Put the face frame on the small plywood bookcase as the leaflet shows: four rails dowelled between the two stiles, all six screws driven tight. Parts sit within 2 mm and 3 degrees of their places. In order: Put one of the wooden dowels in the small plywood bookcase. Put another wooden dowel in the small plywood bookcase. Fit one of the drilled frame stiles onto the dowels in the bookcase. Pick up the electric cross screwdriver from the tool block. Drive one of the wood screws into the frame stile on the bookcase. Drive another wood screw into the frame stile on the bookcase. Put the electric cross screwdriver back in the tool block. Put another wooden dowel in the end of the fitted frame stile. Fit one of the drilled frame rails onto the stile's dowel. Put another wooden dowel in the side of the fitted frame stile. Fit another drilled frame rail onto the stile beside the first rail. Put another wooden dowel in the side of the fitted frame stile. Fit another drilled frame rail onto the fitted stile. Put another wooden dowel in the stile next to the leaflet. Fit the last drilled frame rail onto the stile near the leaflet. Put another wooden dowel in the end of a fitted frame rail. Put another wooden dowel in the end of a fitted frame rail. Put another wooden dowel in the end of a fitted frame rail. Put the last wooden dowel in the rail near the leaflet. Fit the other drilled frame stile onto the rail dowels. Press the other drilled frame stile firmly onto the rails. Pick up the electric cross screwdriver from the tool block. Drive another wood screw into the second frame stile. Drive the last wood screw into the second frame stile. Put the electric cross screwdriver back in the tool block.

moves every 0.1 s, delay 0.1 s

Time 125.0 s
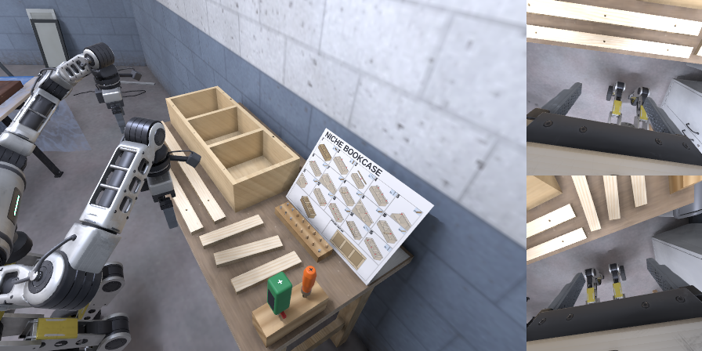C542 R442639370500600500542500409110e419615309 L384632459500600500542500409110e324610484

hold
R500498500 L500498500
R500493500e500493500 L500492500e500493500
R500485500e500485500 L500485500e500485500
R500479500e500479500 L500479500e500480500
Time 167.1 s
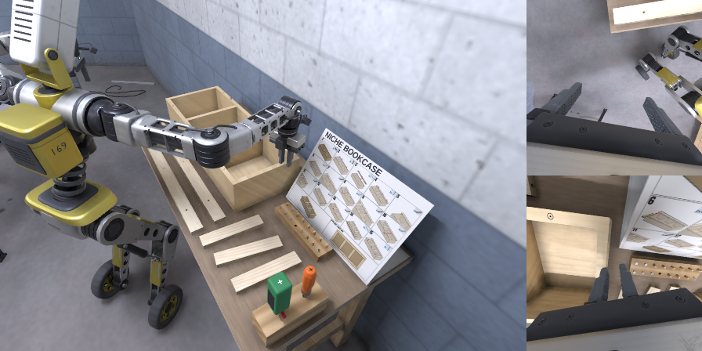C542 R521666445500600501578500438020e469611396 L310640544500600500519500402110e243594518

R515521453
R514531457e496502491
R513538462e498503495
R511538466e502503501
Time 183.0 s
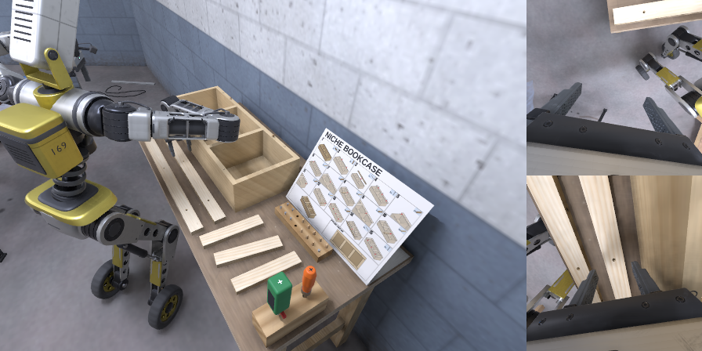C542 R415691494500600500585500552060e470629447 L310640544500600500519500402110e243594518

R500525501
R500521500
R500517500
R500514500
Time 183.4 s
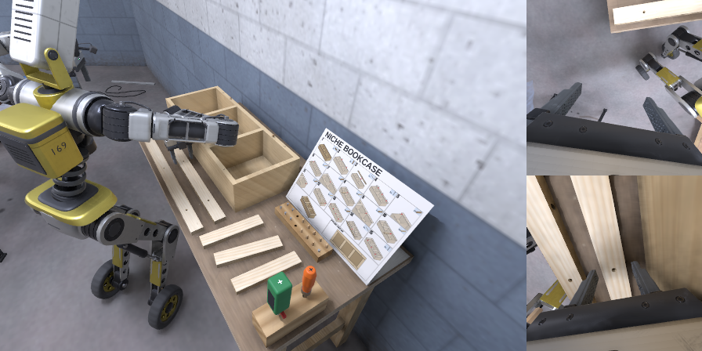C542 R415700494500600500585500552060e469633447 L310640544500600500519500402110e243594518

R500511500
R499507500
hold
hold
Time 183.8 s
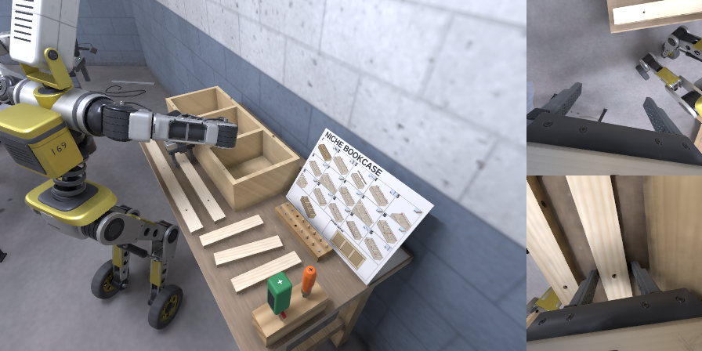C542 R415704494500600501585500552060e468635447 L310640544500600500519500402110e243594518

hold
R501500500500500500460
R501500500500500500460
R500500500500500500460
R500500500500500500490
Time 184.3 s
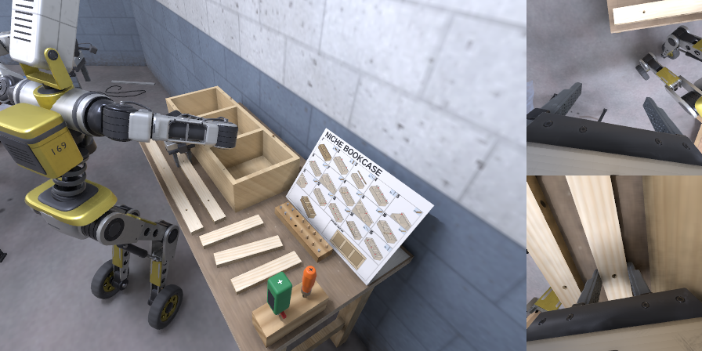C542 R415704494500600501585500552044e468635447 L310640544500600500519500402110e243594518

R500500500500500500490
R500500500500500500490
R500498500
R500495500
R500487500
R500478500
R500470500
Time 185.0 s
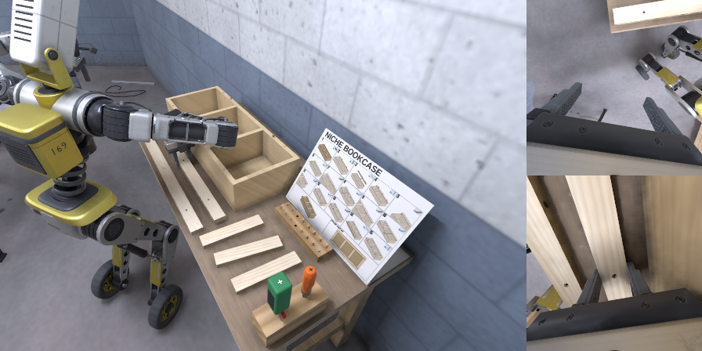C542 R415702494500600500585500552044e469634447 L310640544500600500519500402110e243594518

R500465500
R500463501
R500462501e503482503
R500462500e503480503
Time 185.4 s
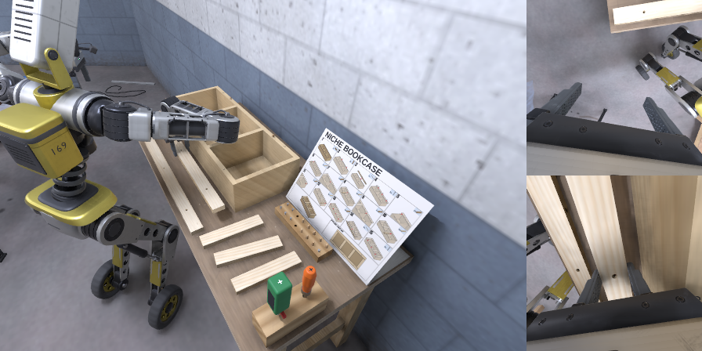C542 R415687494500600500585500552044e470628447 L310640544500600500519500402110e243594518

R500462500
R501464501
R504466503
R512472508
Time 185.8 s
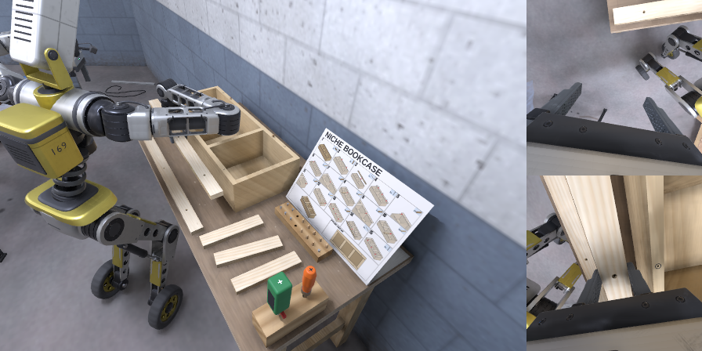C542 R415671494500600500585500552044e471621448 L310640544500600500519500402110e243594518

R523482516
R533491523
R540496527
R543498528
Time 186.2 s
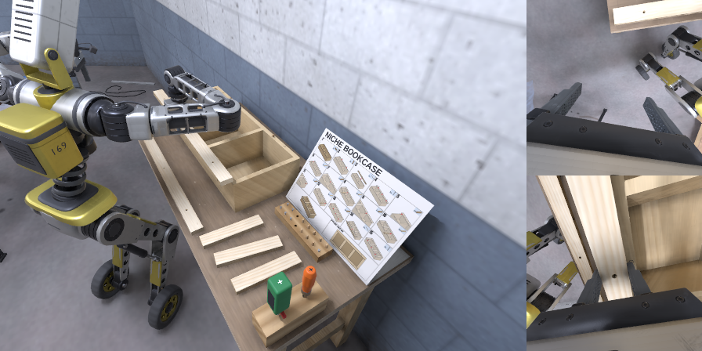C542 R427663502499600500585500553044e472617446 L310640544500600500519500402110e243594518

R544499529
R544499529
R544499529e498496508
R544499529e496496514
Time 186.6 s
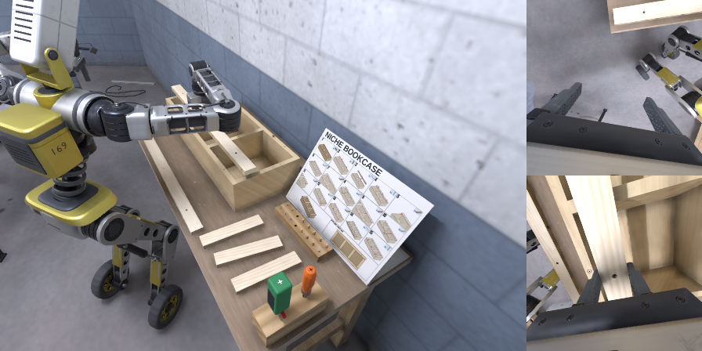C542 R443662513499600500585501553044e472617447 L310640544500600500519500402110e243594518

R544499529e495498516
R542500529e493497521
R541499528500500499500e491496523
R535498524e490497524
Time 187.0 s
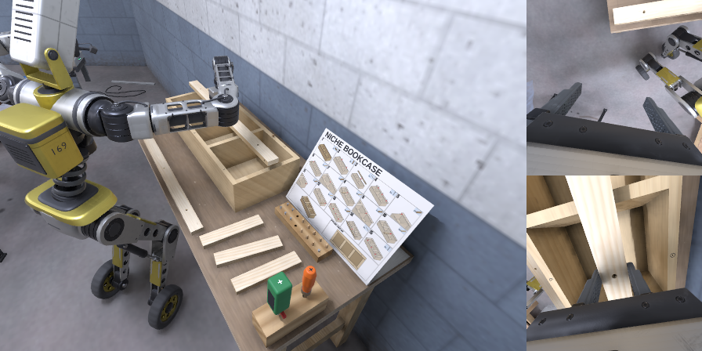C542 R462662525499600500585501553044e470615454 L310640544500600500519500402110e243594518

R525499517e492496517
R514499510
hold
hold
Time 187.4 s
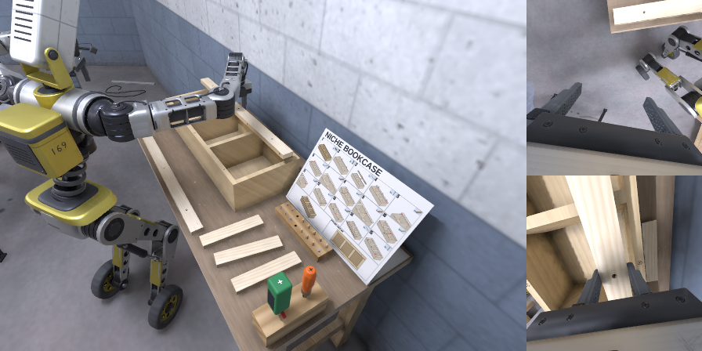C542 R474662533500600500585501553044e466614462 L310640544500600500519500402110e243594518

hold
hold
R504500502
R509501503
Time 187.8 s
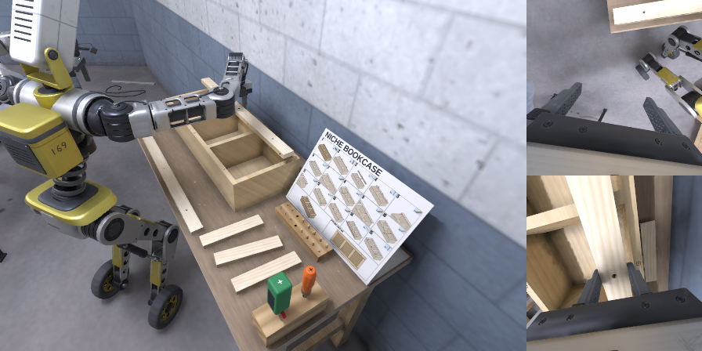C542 R474662533500600500585500553044e466614462 L310640544500600500519500402110e243594518

R515501505
R519501507
R519502507
R517503506
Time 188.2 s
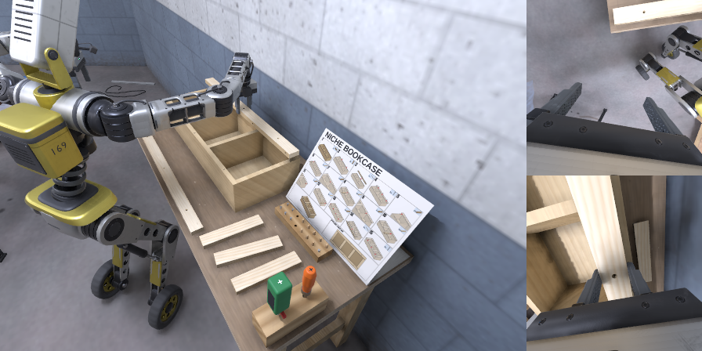C542 R481663536499600500585501553044e463614467 L310640544500600500519500402110e243594518

R512504504
R506505503
R502506501
R501506500
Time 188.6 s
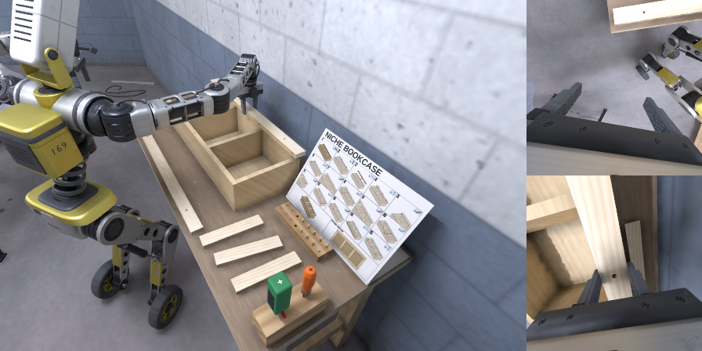C542 R485665537500600500585500553044e462614469 L310640544500600500519500402110e243594518

R500506500
R500506500
R500507500
R500509500
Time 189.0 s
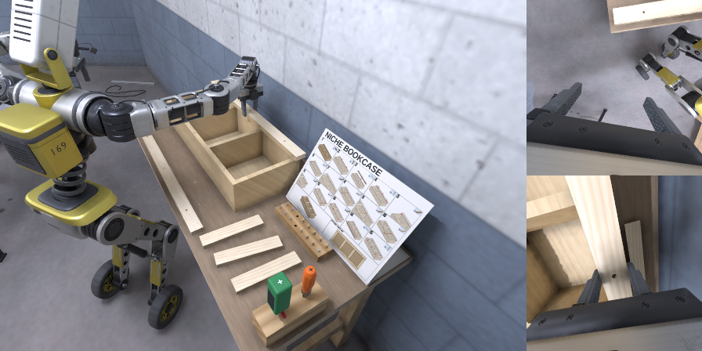C542 R485667537500600500585500553044e462615469 L310640544500600500519500402110e243594518

R500508500
R500505501
R500503501
R500501501
hold
R500500500
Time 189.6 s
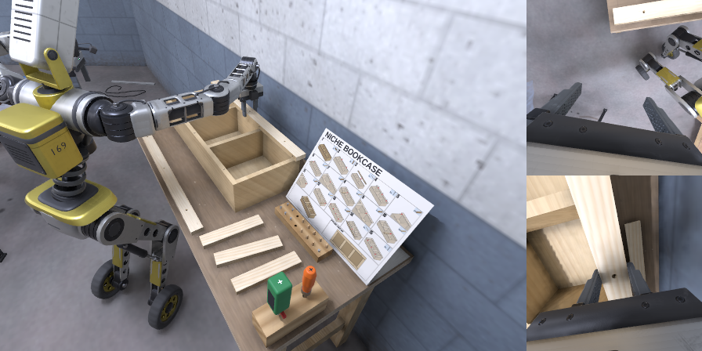C542 R485668537500600500585500553044e462615469 L310640544500600500519500402110e243594518

hold
hold
R500501501500500500514
R500501501500500500512
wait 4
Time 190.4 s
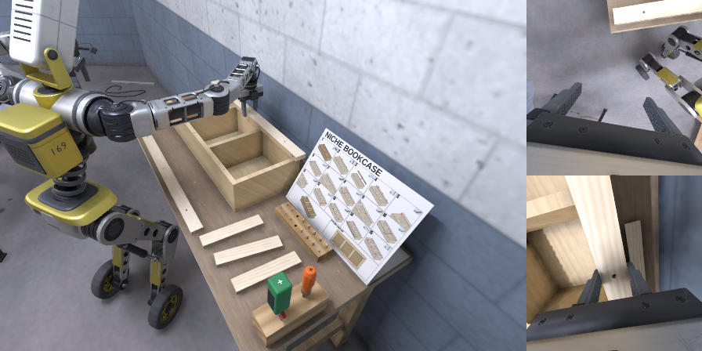C542 R485668537500600500585500553044e462615469 L310640544500600500519500402110e243594518

R500500500
R500495499
R500491499
R500489499
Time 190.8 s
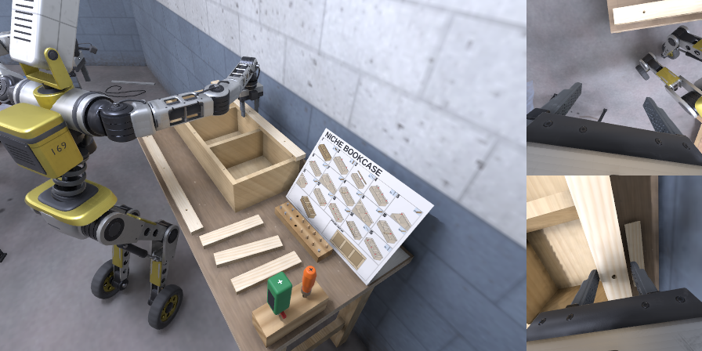C542 R485667537500600500585500553056e462615469 L310640544500600500519500402110e243594518

R500489500
R500493500
hold
hold
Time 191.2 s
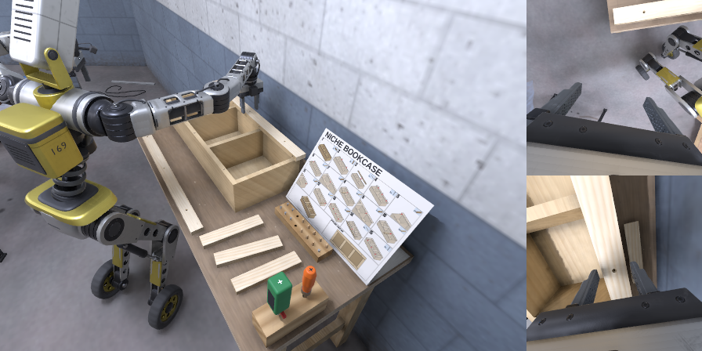C542 R485663537500600500585500553056e462613469 L310640544500600500519500402110e243594518

R501500500500500500464
hold
R500500500
hold
R500502500
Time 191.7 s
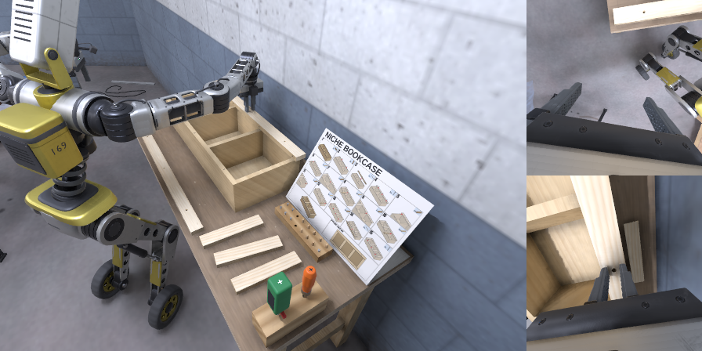C542 R485663537500600500585500553020e462613469 L310640544500600500519500402110e243594518

R500505500
R500507500
R500508500
R500511500
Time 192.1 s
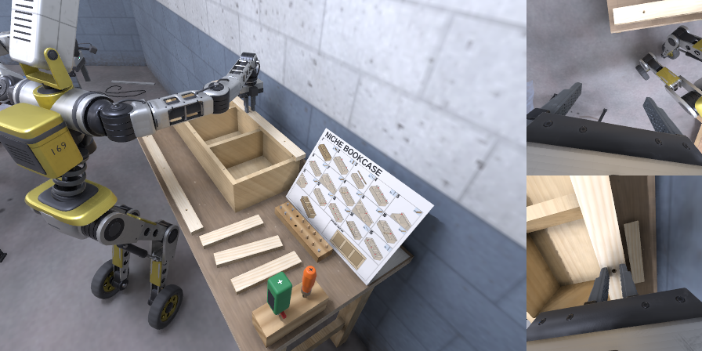C542 R485664537500600500585500553020e462614469 L310640544500600500519500402110e243594518

R500514500
R500516500500500501500
R500518500
R500521500
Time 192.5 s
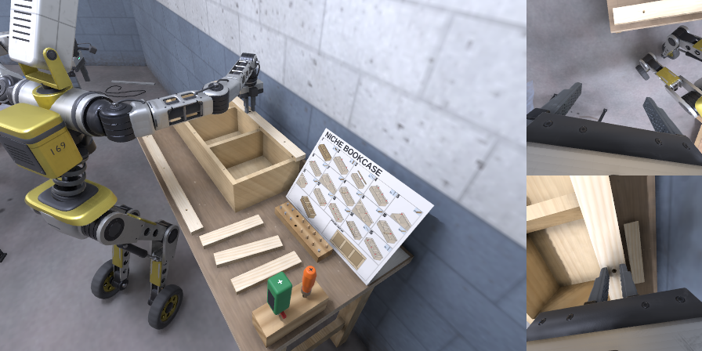C542 R485664537500600501585500553020e462614469 L309640544501600500519500402110e243594518

R500522500
R500523500
R500524500
R500524500
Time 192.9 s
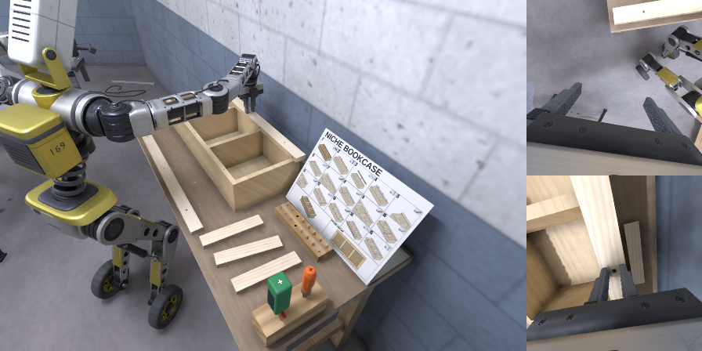C542 R485665537500600501585500553020e461615469 L309640543501600500519500402110e243594518

R500525500
hold
R500526500
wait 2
R501509501500500500540
R501511499499500501540
R502501497500501501540
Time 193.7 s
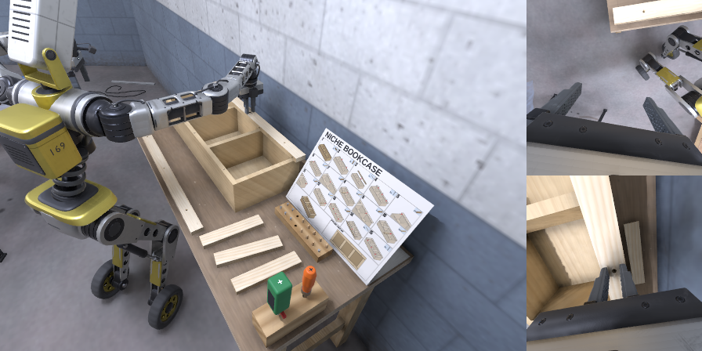C542 R485665537500600500585500553020e461615470 L309640544501600500519500402110e243594518

R501489491500502500518
R510478483501505499500
R516481473500508500500
R522487464500511501500
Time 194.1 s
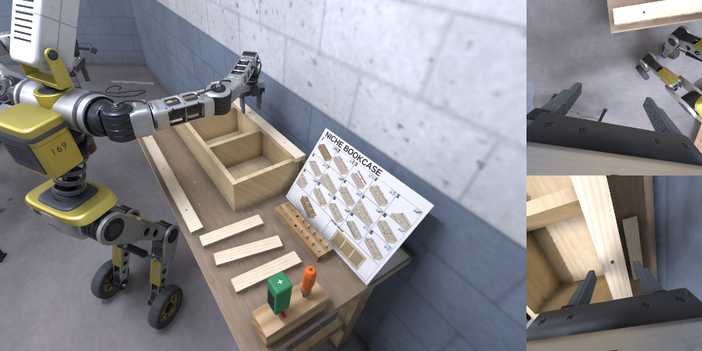C542 R488661533500600500587500550066e464613465 L310640544500600500519500402110e243594518

R525491459500513500500
R526493456500514500500
R526493456500514500500
R526493456500514501500e510496465
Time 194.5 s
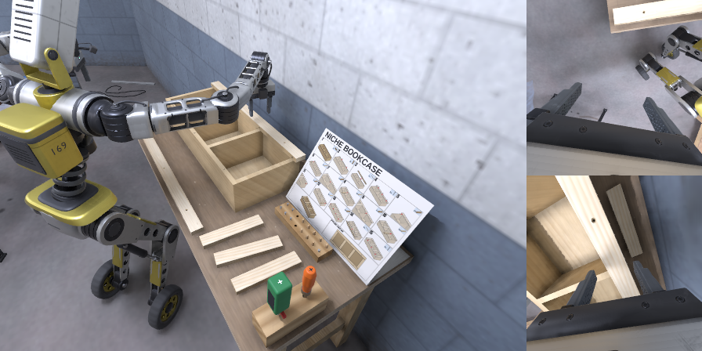C542 R498656516500600500595500532066e471613450 L310640544500600500519500402110e243594518

R526493456500514501500e507494467
R527493456500515500500
R526493456499514500500
R526493456499514500500
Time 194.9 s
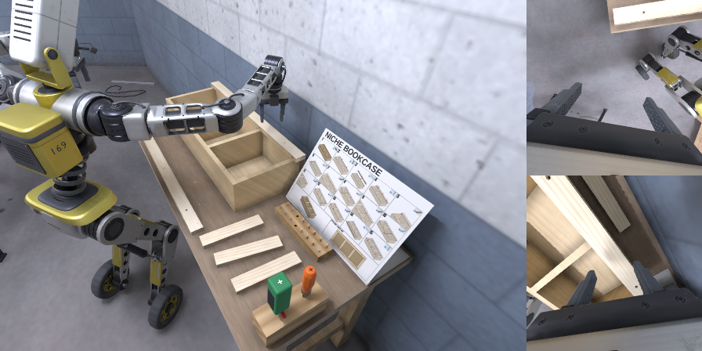C542 R511652494500600501600500508066e475611432 L310640544500600500519500402110e243594518

R526493457500514500500
R526493456500514500500
R527493456499514500500
R527493456499514500500
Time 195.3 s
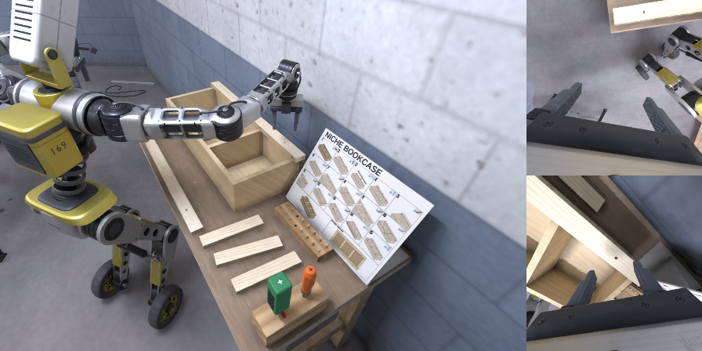C542 R522649477499600501599501490066e475610424 L310640544500600500519500402110e243594518

R526493457500514500500
R526493457500514499500
R524493461500513499500
R518495470499510500500
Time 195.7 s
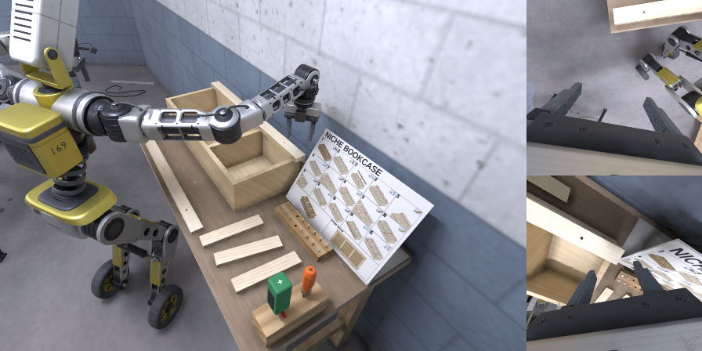C542 R535646456500600501594500466066e475608420 L310640544500600500519500402110e243594518

R511497481499506500500
R505499491
R502500498500501500500
R501500500
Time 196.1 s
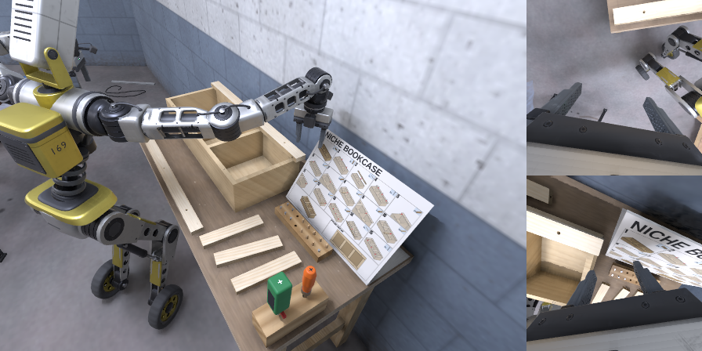C542 R539645449500600500591501459066e475607421 L310640544500600500519500402110e243594518

hold
B500500501
B500500511
B500500528
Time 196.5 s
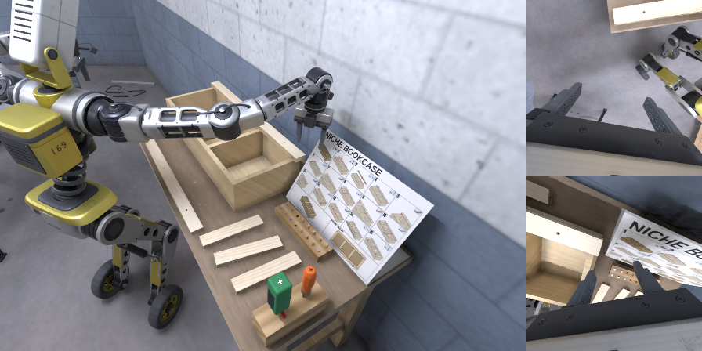C542 R539645450499600500591501459066e475607423 L309640544500600500519500402110e242594517

R499500502 L499500500 B500500544
B500500552
R500500501 L499500500 B500500550
B500500538
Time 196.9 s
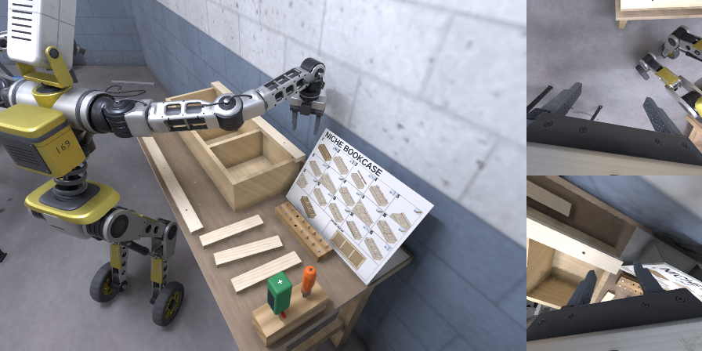C542 R536645472499600500595501469066e476607437 L297640539500600500530500405110e234594505

B500500520
R500500498 L501500500 B494500505
R501500498 L502500500 B482500499
B471500498
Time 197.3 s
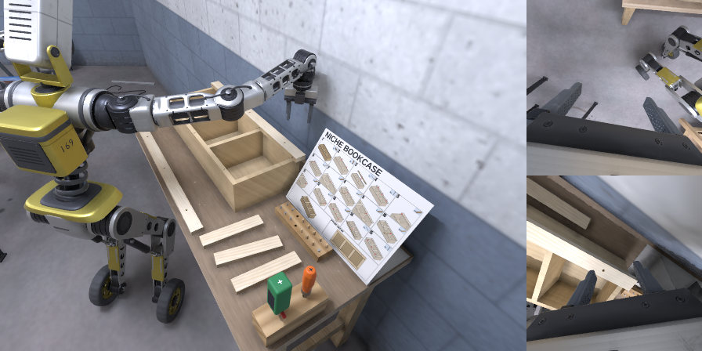C542 R533645486499600500597501477066e475607446 L290640535500600500537500407110e229594496

B471500499
B483500500
R500501502 L500501502 B496500497
B501500488
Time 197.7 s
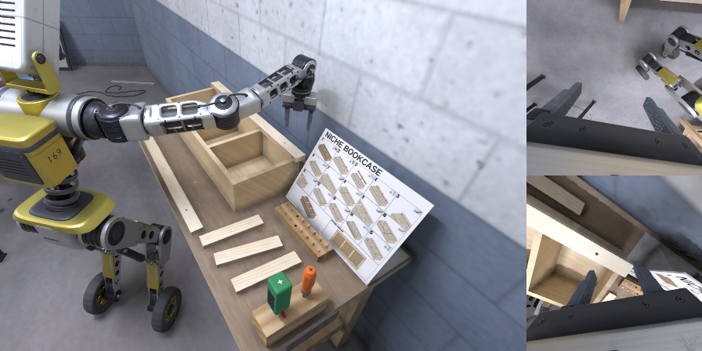C542 R531644473499600501597501476066e473607435 L288639523500600501537500407110e227594486

B501500476
R500500497 B501500465
L501500500 B500500454
R501501500 B500500445
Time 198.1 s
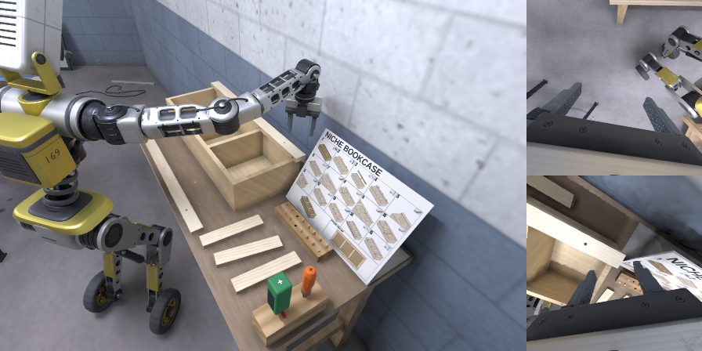C542 R533644461499600500595501470066e473607427 L294640528500600500531500405110e231594494

R501500499 B500500438
R500500499 B500500432
L501500500 B500500427
R500500499 B500500424
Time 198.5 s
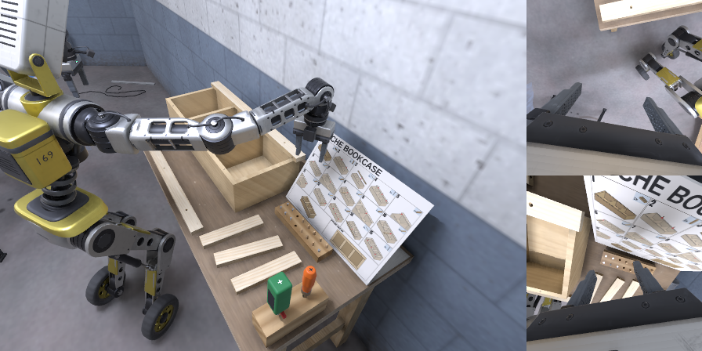C542 R537645425499600500588501453066e471607402 L314640535500600500513500401110e246594514

B500500422
B500500423
B500500425
B500500429
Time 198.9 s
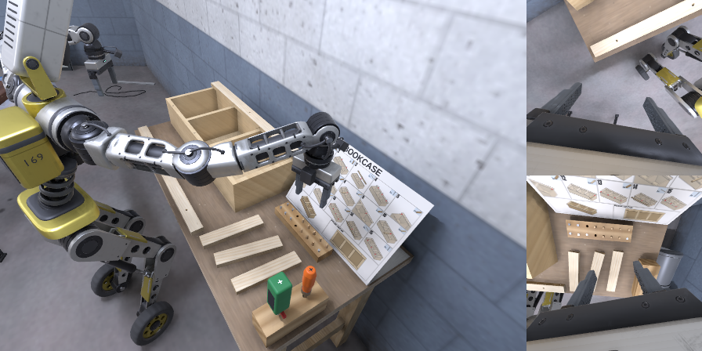C542 R531645380499600501575501433066e461607373 L340640539500600500489500401110e269594534

B500500434
B500500441
B500500449
R500500501 B500500459
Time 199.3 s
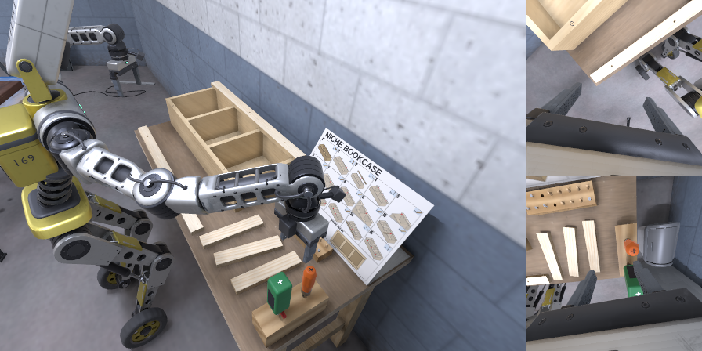C542 R517645342500600501559501420066e448607350 L363640537500600500469500405110e292594546

L499500501 B500500470
R500500501 B500500481
R501500501 B500500491
R501500502
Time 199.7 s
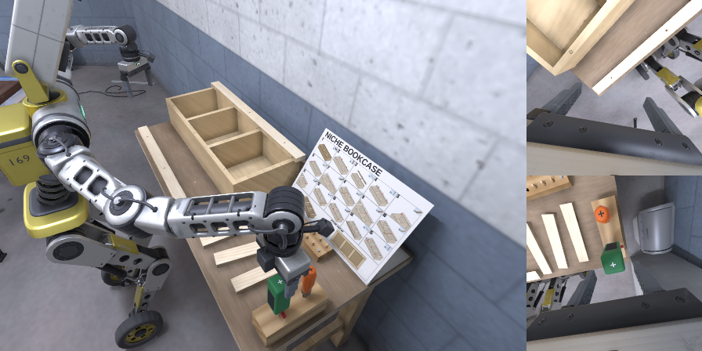C542 R508645325500600501551501414066e440607339 L374640534500600500459500409110e304594551

hold
L499500500
hold
L500500500
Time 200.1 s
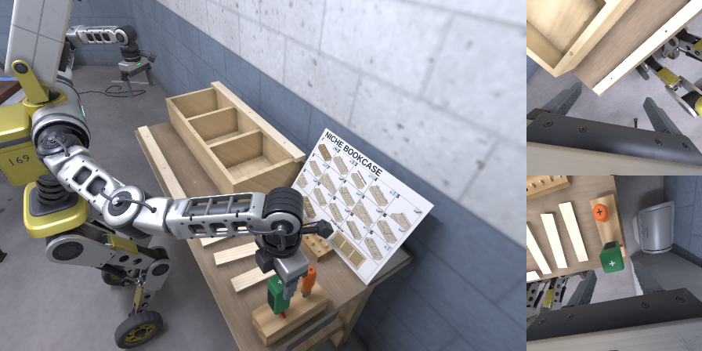C542 R508645326500600501551501414066e440607340 L374640534500600500459500409110e304594551

hold
hold
R502499502
R503497504500499500500
R504496506
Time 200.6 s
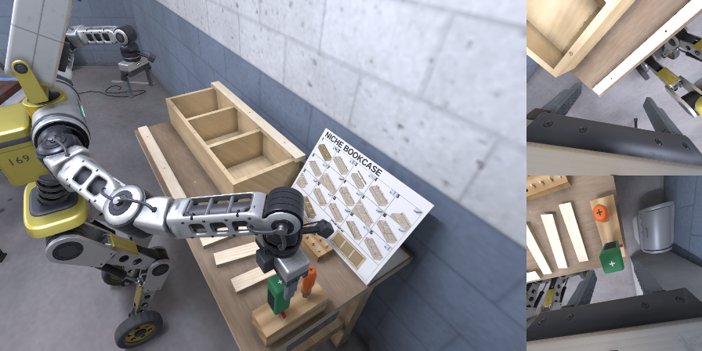C542 R509644326500600501551501414066e440607340 L374640534500600500459500409110e304594551

R504497505499499500500
hold
R501499501
hold
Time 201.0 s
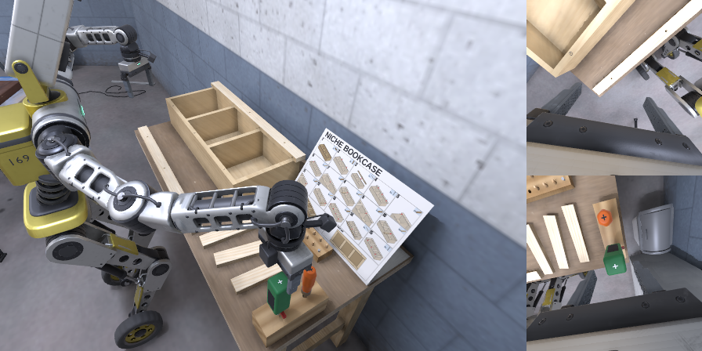C542 R510643328500600500552500415066e442606342 L374640534500600500459500409110e304594551

hold
R500505500
R499510499500500499500
R499517498
R500524498
